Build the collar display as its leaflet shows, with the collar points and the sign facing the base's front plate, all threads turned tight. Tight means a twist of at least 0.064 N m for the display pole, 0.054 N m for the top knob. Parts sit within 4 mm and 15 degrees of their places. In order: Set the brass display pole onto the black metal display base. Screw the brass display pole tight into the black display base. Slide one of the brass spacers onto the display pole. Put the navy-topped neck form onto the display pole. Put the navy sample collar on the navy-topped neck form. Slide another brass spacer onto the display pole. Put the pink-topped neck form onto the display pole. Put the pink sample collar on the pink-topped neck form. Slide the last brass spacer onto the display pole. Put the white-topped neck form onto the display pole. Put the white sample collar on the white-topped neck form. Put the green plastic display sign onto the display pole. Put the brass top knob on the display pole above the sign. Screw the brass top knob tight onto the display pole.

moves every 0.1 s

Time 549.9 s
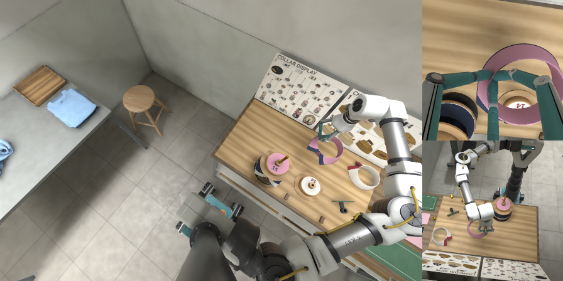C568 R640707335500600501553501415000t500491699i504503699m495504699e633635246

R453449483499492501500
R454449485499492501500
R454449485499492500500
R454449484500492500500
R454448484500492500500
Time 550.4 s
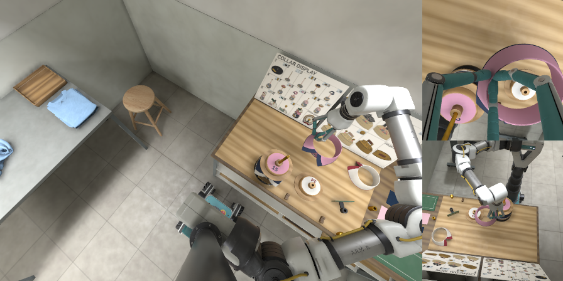C568 R620685328500600501563501423000t500491699i504503699m495504699e632625241

R454448483499492501500
R454448484499492501500e491474498
R453449484499493501500e490474499
R453449484500493500500
R450456483500492500500
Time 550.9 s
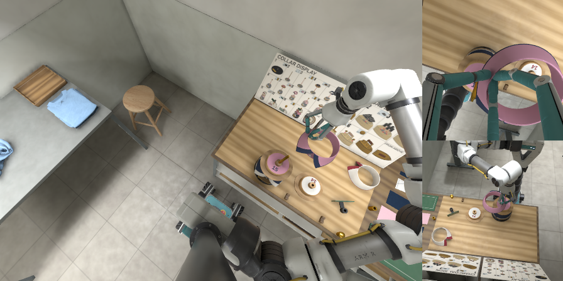C568 R600663322500600501572501430000t500491699i504503699m495504699e628614240

R445468481499491500500
R442487480499491500500
R441508480499491500500
R448529482500492501500e502507504
R460546486500494501500e506514503
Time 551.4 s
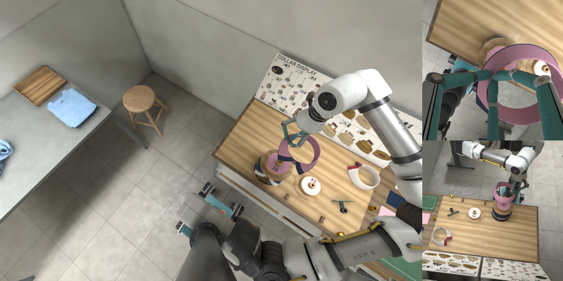C568 R577664314500600501580500440000t500491699i504503699m495504699e626610242

R475557491e509521503
R487564495e511527503
R494566498e512530502
R498565499e510530503
R498558499
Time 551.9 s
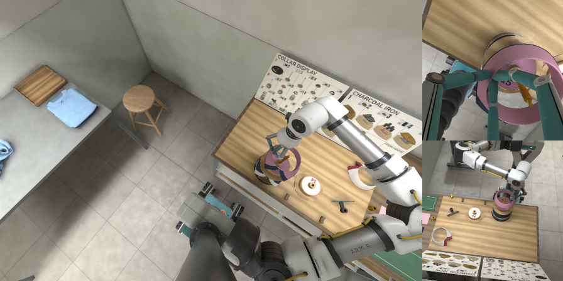C568 R573689312500600500581500442000t500491699i504503699m495504699e630619244

R498546500
R498531500
hold
hold
hold
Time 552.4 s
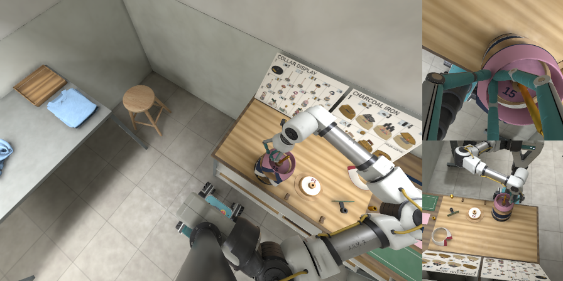C568 R573702312499600500581501442000t500491699i504503699m495504699e631626245

hold
hold
hold
R499500500
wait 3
R499505500500497500500
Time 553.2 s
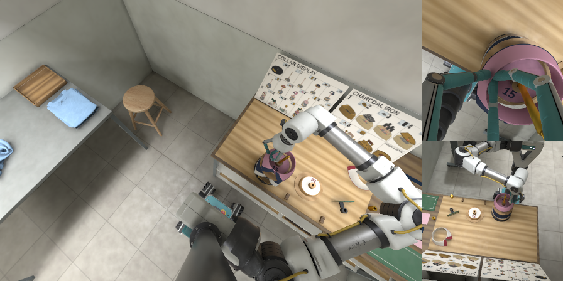C568 R573702312499600501581501442000t500491699i504503699m495504699e631626245

R500511499499495501500
R500516499
R499517499
R498517500
R498516500
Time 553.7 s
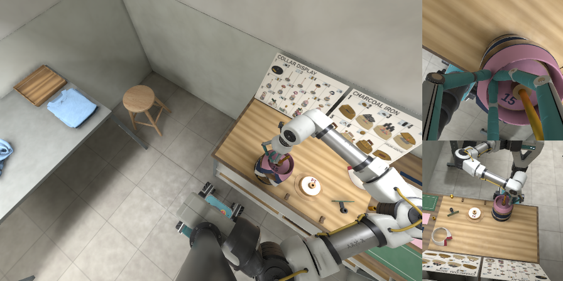C568 R573709312498600500584501445000t500491699i504503699m495504699e632630246

R499510500
hold
R498500499
hold
hold
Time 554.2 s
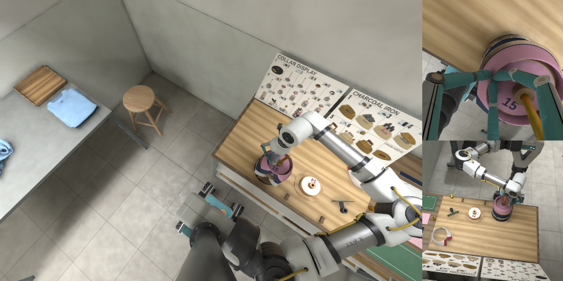C568 R573712312498600500584501445000t500491699i504503699m495504699e632631246

R499499500t500513495m516490492
Rt500506497i493495495m508494495
Rt500492500i508504499m493503499
Rt500483501i519510501m483509500
Rt500482501i519510502m482509501
Rt500489501
Rt500497500
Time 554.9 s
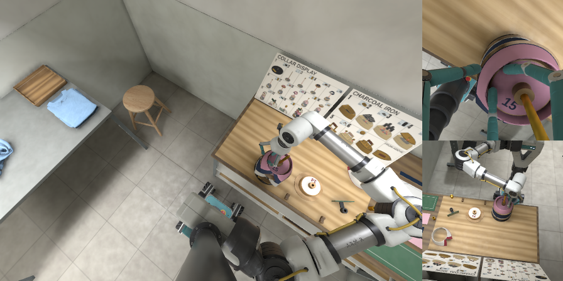C568 R573712312498600500584501445038t500473699i521513699m479512699e632631246

hold
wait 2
R498497500
R498486500
R498472500e499486494
R499455500e498478491
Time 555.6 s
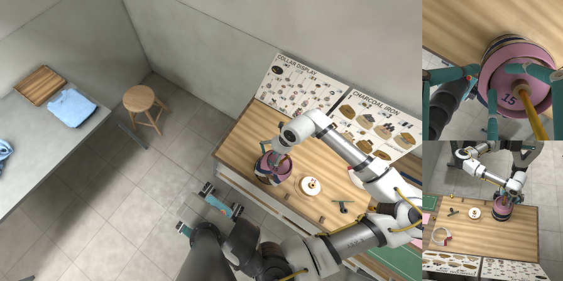C568 R573706312498600500584501445042t500472699i523514700m476513699e632629246

R499442500
R498434500
R498431499
R501431498
R507434495e495475486
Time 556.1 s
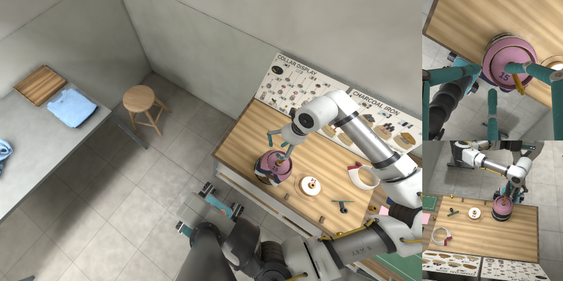C568 R574678312498600500584501445042t500472699i523514700m476513699e629618243

R523450487e502484474
R540468479
R554486472500499500500
R560497470
R560504470
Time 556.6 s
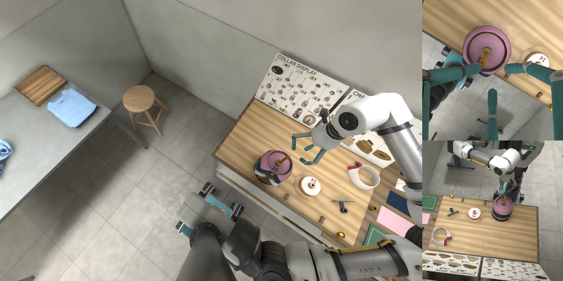C568 R593668302498600500584502446042t500472699i523514700m476513699e633617228

R559508470e513520450
R558513472
R558518473500499499500
R556524474
R555528476
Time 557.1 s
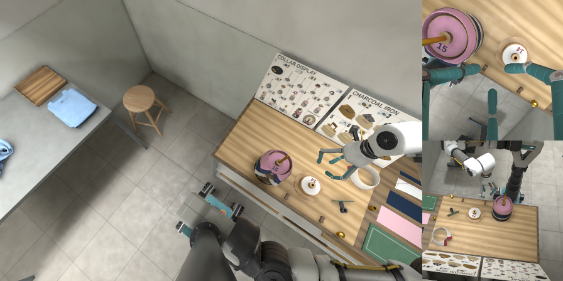C568 R619676290498600500585502447042t500472699i523514700m476513699e637627208

R554531477
R553533478500499498500
R553535478e499518469
R552535478
R552534478
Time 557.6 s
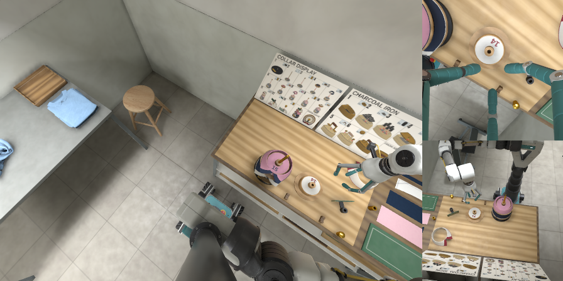C568 R640689282499600500585501448042t500472699i523514700m476513699e637636195

R553534478
R553535478500499499500
R553535478
R552535478
R553534478
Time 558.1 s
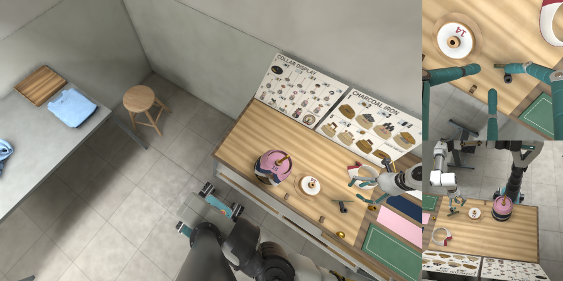C568 R664705272499600500586501448042t500472699i523514700m476513699e637642188

R553534477
R553534478500499499500
R552535478e503506506
R552534478
R553534478
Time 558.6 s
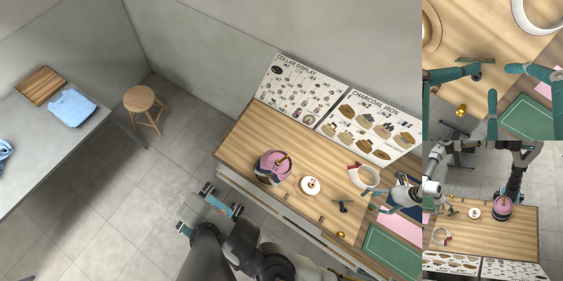C568 R688721262498600500586502449042t500472699i523514700m476513699e637646189

R553534477
R551534478500499498500
R548532480
R540526483
R530519487
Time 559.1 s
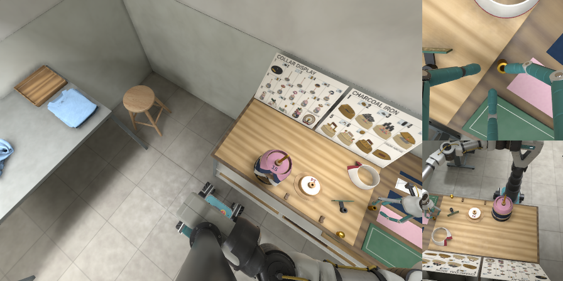C568 R711737253499600500587501450042t500472699i523514700m476513699e639651199

R517510492
hold
hold
hold
hold
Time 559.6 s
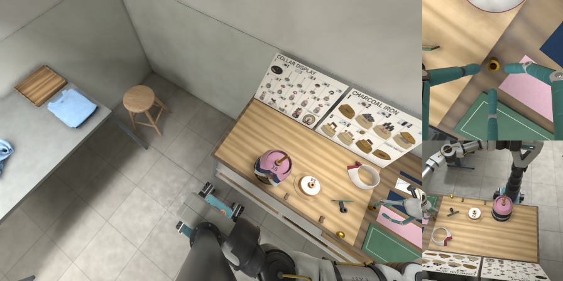C568 R715739251500600500587500450042t500472699i523514700m476513699e639653202

hold
hold
R497497500
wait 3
R498509499
R498520500
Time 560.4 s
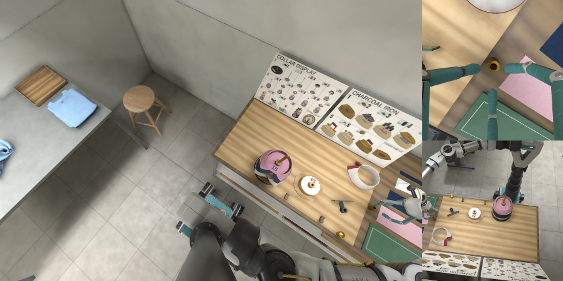C568 R715739251500600500587500450042t500472699i523514700m476513699e639653202

R498526500
R498525501
R498522500
R498520499
R498513499
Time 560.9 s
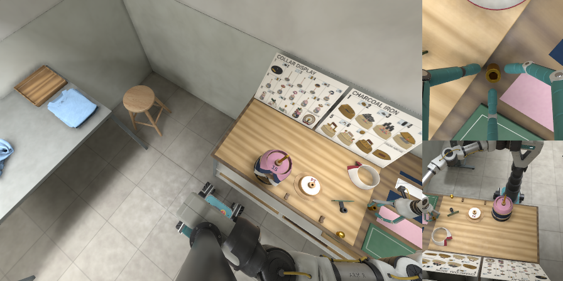C568 R715751251500600500587500450042t500472699i523514700m476513699e639658205

hold
hold
hold
Rt500502500i498498500m502499500
Rt500504500i496497500m504498500
Rt500504500i496497500
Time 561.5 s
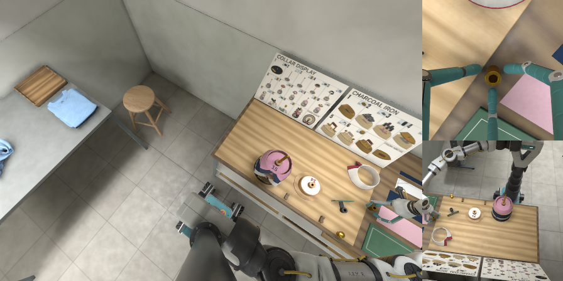C568 R715752251500600500587500450038t500475699i522512700m478513699e639659205

Rt500504500i496498500m504498500
Rt500504500i496498500m504498500
Rt500504500i496498500m504498500
Rt500504500i496498500m504498500
Rt500504500i496498500m504498500
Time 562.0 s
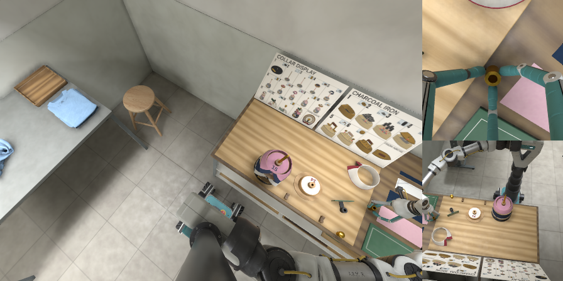C568 R715752251500600500587500450024t500481699i516509700m484509699e639659205

Rt500504500i495497500m504498500
Rt500499500i500499500m504498500
Rt500502499i496498498m503498499
Rt500508497i489494495m509494496
Rt500514496i482490493m515491494
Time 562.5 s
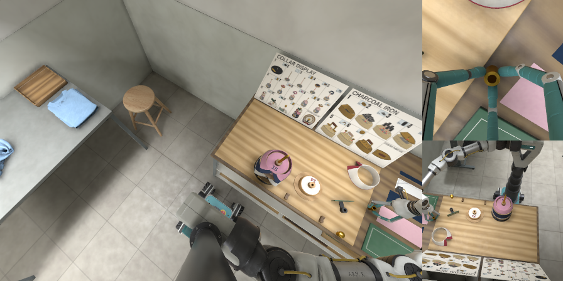C568 R715752251500600500587500450020t500482699i514508700m487508699e639659205

Rt500514496
R497496500t500513496i484490494m515492494
R497486500t500512496i485489494
R496473500
R490460503
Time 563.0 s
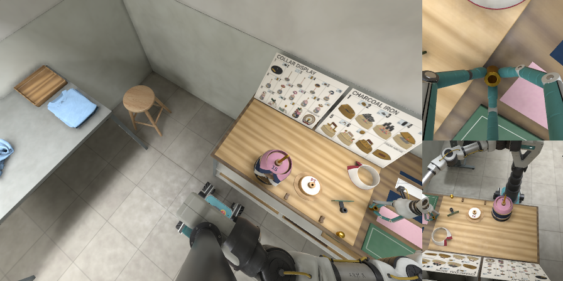C568 R714749251500600500587500450018t500484699i513508699m488507699e639658204

R480453507
R465454513t500513496i483488493m517490493e498479478
R454459517t500514495i482487492e497482476
R446464520e496486477
R443466521e496490480
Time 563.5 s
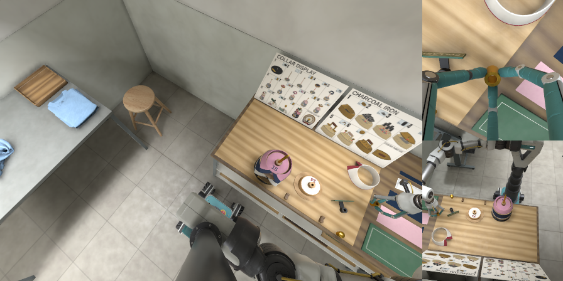C568 R701731257500600500587500450018t500484698i513508699m488507699e638649193

R443466521
R443466521
R444465521
R444466522
R444465522
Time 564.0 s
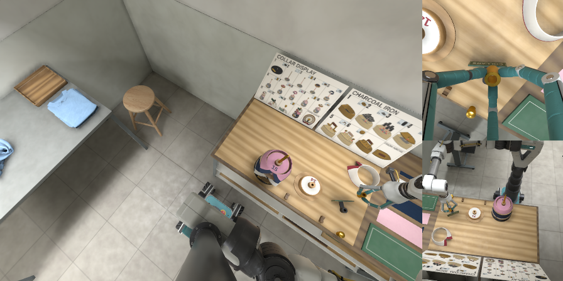C568 R677717267501600500587500450018t500484698i513508699m488507699e636645187

R444466521
R444466521
R443466521e501489509
R443466522e502487513
R444466522e502486516
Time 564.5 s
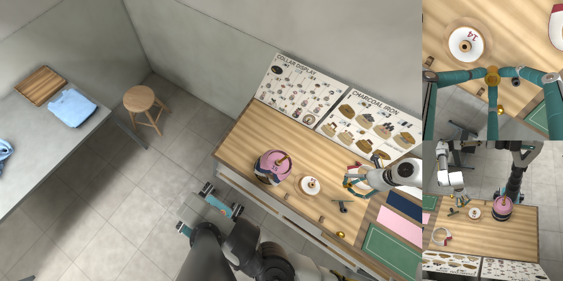C568 R655704276501600500587500450018t500484698i513508699m488507699e637641190

R444466521e502486518
R444467521e502486520
R444466521t500514496i482486493m518490493e501483523
R444466521
R444466521
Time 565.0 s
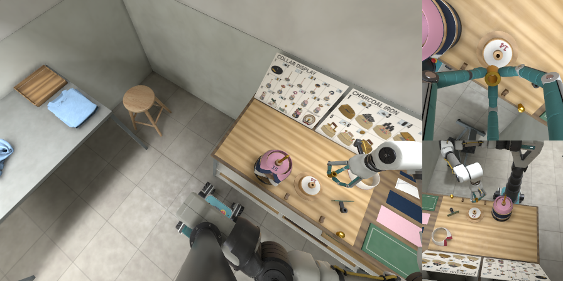C568 R629689286500600500587500450017t500484699i514508700m489507699e638633200

R444466521
R444466521
R444466521e495477534
R444468521e493476535
R444472521i480487491m515490493e491476535
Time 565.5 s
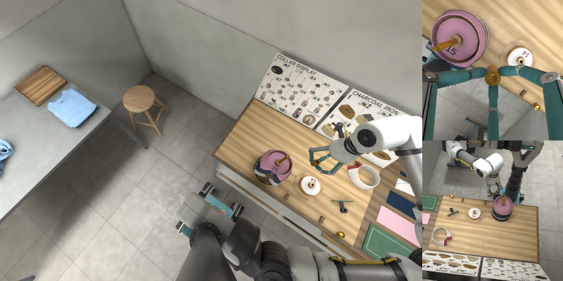C568 R606675296500600500587500450017t500484699i514507700m489508699e636623216

R448480520e491481533
R453487518e491485530
R460494515e492490526
R467498511e494494519
R479500507
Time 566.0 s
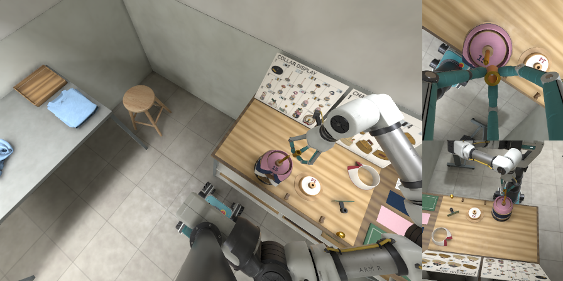C568 R588669302500600500587500450017t500484699i514507700m489507699e632616230

hold
R496499500
hold
hold
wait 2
R499499500
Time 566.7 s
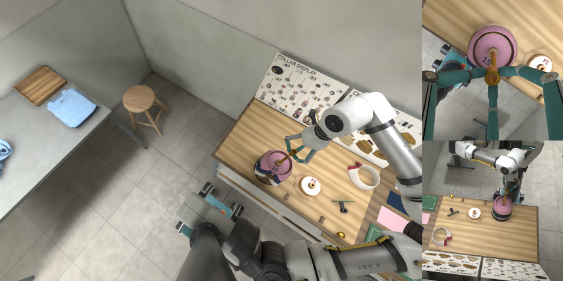C568 R585669304500600500587500450017t500484699i514507700m489507699e632615231

Ri480488491m515489493
hold
hold
R499507499501500499500
R499515498502500499500
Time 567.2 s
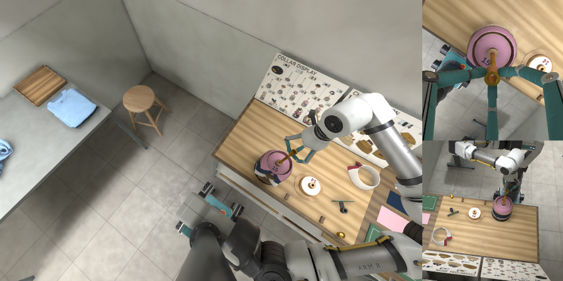C568 R585671304500600501587500450017t500484699i513508699m488507699e632616231

R499519498502500499500
R499518499
R498516500
R498516500
R498517500
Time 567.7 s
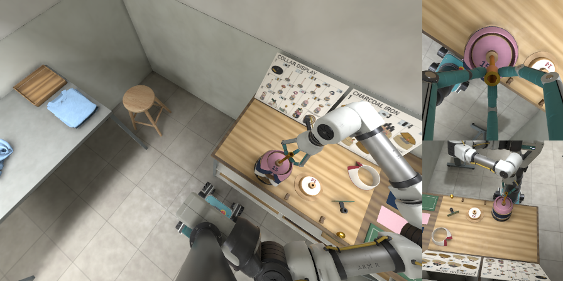C568 R585678303501600502587500450017t500484699i513508699m488507699e633619230

R498521500t501514495i482487492
R498532500e505513497
R498543500e506518498
R499548499e507521497
R499546499e506522499
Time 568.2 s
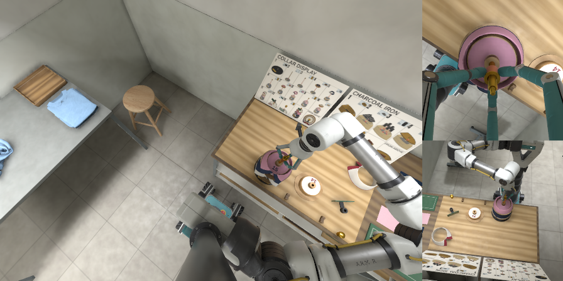C568 R585694304501600502587500450017t500483699i514507699m488506699e635625230

R499537499e505518498
R498525500e503512499
R498513500
hold
hold
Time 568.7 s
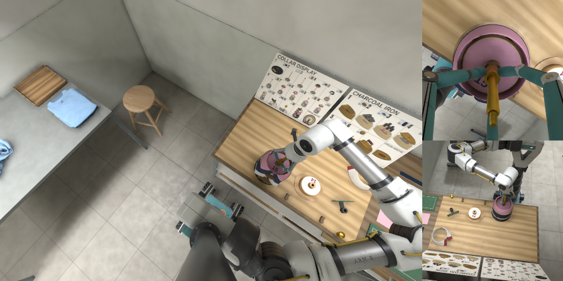C568 R585705304501600502587500450017t500483699i514507699m488506699e636630231

hold
Rt500507498i490493496m508495497
Rt500501500i500500501m500500501
Rt500499500i501501500m499500500
Rt500499500i501501500m499501500
Rt500498499i501501499m499501499
Rt500498500i502501500m498501500
Rt500491500i508504500m491505500
Rt500491501i508505500m490506501
Rt500494501
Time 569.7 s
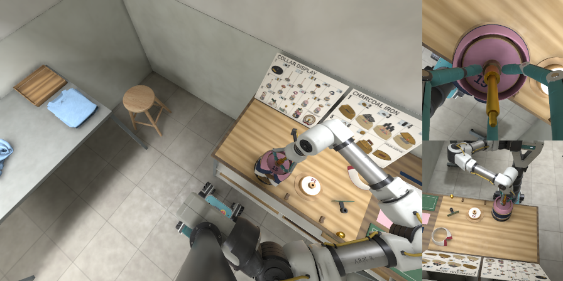C568 R585705304501600502587500450034t500475699i520511700m481511699e637630231

Ri503502500
hold
hold
R498493500
R498482500
R505475504
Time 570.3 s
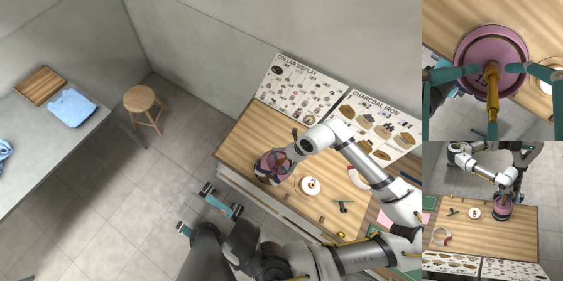C568 R585703304501600502587500450043t500472700i524514700m476514700e636629231

R518477511
R530483517
R539490520
R545498513
R550507500e506510477
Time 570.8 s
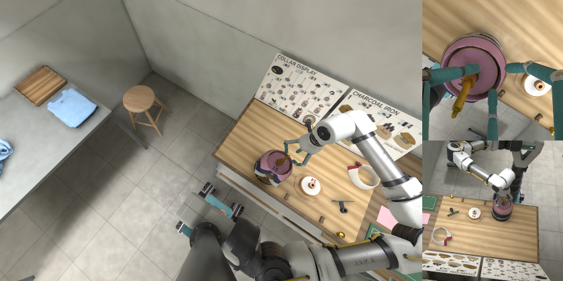C568 R598696310500600502587501450043t500472700i524514700m476514700e637629229

R554515487e508513465
R555521477e508516458
R554525472499500500500
R552528470
R547533468
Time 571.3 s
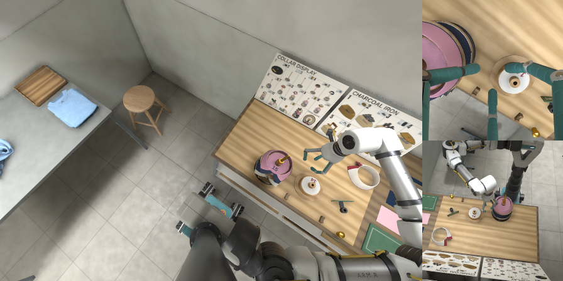C568 R622706301500600501587501450043t500472700i524514700m476514700e639636213

R540539465
R531543463
R522546462499500500500
R513543466
R507536472
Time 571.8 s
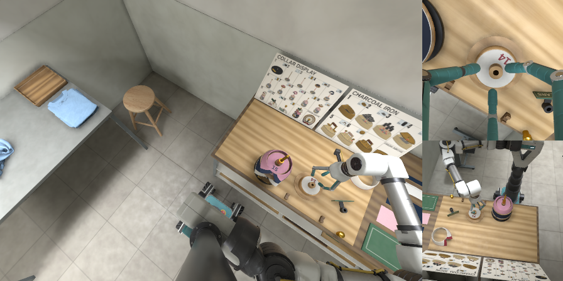C568 R636725286499600500587501450043t500472700i524514700m476514700e639646197

R503524481
hold
hold
hold
hold
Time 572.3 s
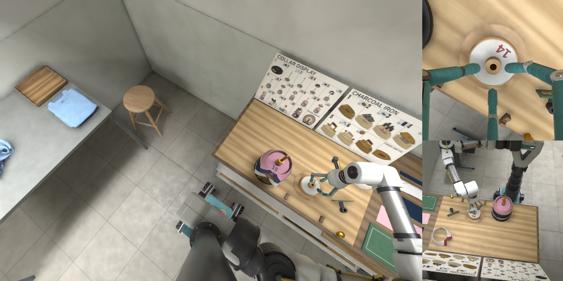C568 R637731281500600500587501450043t500472700i524514700m476514700e638648193

R499509500e500501499
R499520500e500504500
R499527500e501504503
R498526500e501505503
R498523500
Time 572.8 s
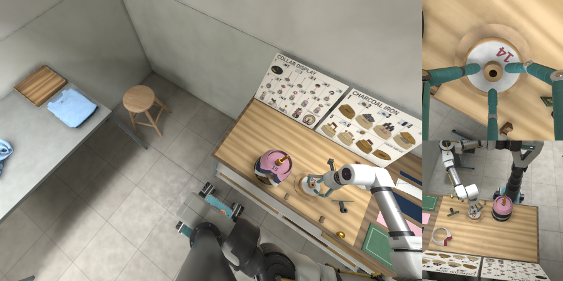C568 R636740281500600500587500450043t500472700i524514700m476514700e638648194

R498519500
R498512499
R498506499
hold
R499499500
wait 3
Rt500506500i496498500m505497500
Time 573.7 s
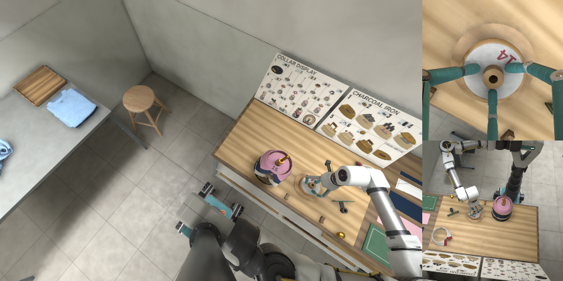C568 R636744281500600500587500450043t500472700i524514700m476514700e638649194

hold
Rt500506500i496498500m505497500
Rt500506500i496498500m505497500
Rt500506500i496497500m505497500
Rt500502500i496497500m505497500
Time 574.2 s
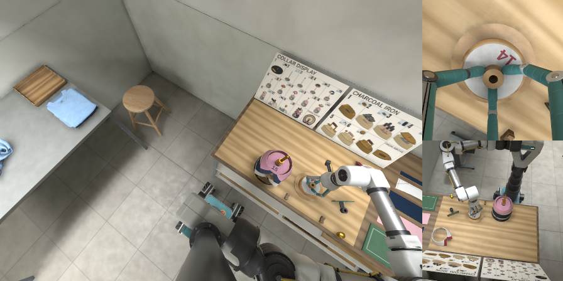C568 R636744281500600500587500450029t500480700i520511700m483510700e638649194

Rt500505498i494497498m506497498
Rt500513496i485491495m515491494
Rt500520493i477487491m523487490
Rt500521492i476486489m524486489
R499492500t500520493i476485490
R499479500
R497463501500504500500t500518494i476484490
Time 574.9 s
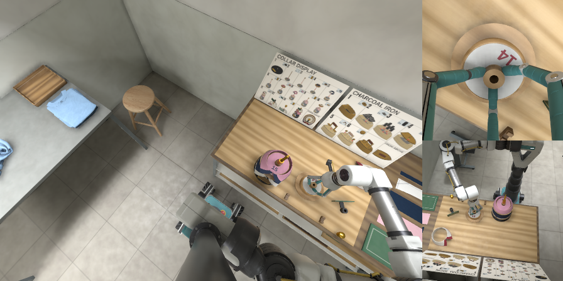C568 R636741281500600500586500450025t500483699i518511699m485509699e638649194

R493450501500511500500
R489443504500522500500
R485441506500533500500
R481440508500542500500
R479441509500546500500e500482508
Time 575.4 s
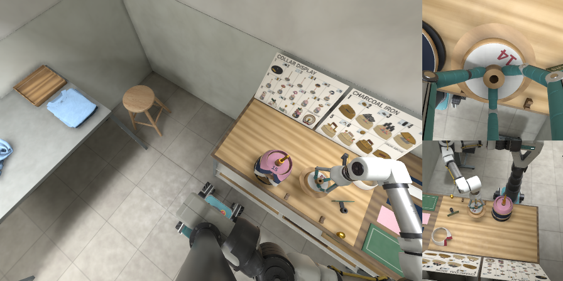C568 R631717283500600501558501419025t500482699i518511699m485509699e638644194

R478441508499548500500e500480509
R478442508499549500500e499476513
R478442508499549500500
R479442509500548500500
R479441509500548500500
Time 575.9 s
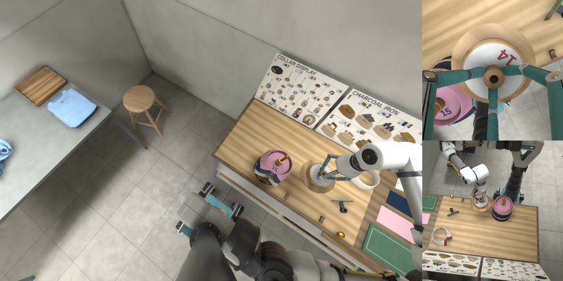C568 R623693287500600501489501401025t500482699i518511699m485509699e638634200

R479442508500548500500
R478442508500549500500e495474516
R478442508500549500500e493470515
R476445509500549500500e492470516
R474451510500548500500e491471517
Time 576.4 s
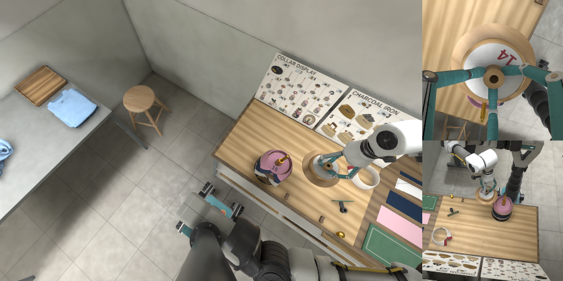C568 R614669291500600501426501433025t500482699i518511699m485509699e636622208

R471462512500548500500e491474518
R467472514500548500500e490475518
R463484516500548500500
R459495517500547500500
R458505518500545501500
